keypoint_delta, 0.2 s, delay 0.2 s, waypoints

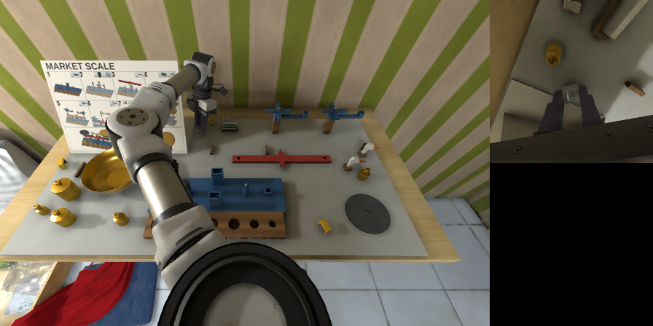R -170 540 600, -18 97 -18, 72 0 -69, 23. Base. Head 0 52. Camera 585, 0 79 61, 100 0 0

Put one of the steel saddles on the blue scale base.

R532443501516499484483499515 B500500500 E500500
